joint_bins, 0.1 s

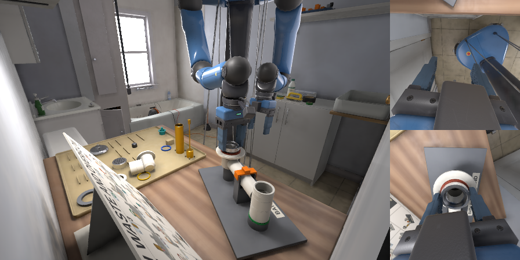R joints -32 30 73 0 -103 170, 530 69 996, 0 0 -100, -68 73 0, 56. L joints -15 -22 130 0 -101 -25, 308 155 971, 11 -3 -99, -64 -77 -5, 70. Torso joints 816. Base. Camera 1064 120 1268, -88 -28 -39, -30 95 -1

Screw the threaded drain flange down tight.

128 128 128 128 128 128 193 128 128 128 128 128 128 190 128 128 128 128
